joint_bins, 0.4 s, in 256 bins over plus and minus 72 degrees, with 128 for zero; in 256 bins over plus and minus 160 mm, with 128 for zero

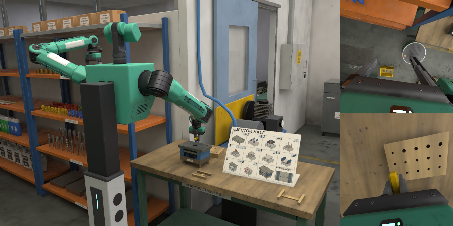R joints 57 10 -73 51 -125 73 33, 712 -81 90, 8 1 -100, 12 -99 0, 15. L joints 42 123 -18 120 125 -100 17, 301 504 642, 0 0 -100, 0 -100 0, 110. Torso joints 867. Base. Camera -1069 -1122 773, 79 57 -22, 58 -82 -4

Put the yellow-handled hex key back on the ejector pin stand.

127 127 128 125 128 126 127 0 128 128 128 128 128 128 128 255 128 128 128 128
